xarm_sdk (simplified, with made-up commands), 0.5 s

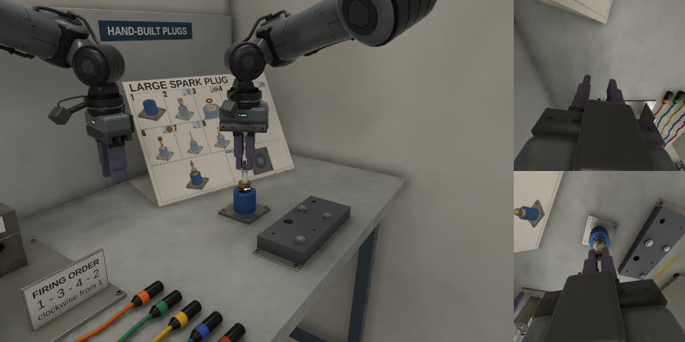R 439 -224 118, 0 0 -100, -31 -95 0, 11. L 441 40 112, 0 0 -100, -85 -52 0, 33. Base. Camera -300 -93 387, 91 -19 -36, -20 -98 1
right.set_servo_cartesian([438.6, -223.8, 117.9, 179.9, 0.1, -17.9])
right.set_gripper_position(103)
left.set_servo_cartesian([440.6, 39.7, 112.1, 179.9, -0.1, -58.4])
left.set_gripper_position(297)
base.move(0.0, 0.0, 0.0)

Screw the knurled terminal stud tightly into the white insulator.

right.set_servo_cartesian([438.7, -223.5, 117.9, 180.2, 0.0, -63.0])
right.set_gripper_position(193)
left.set_servo_cartesian([440.7, 39.6, 112.1, 179.9, -0.1, -58.4])
base.move(-0.2, 0.2, 0.0)
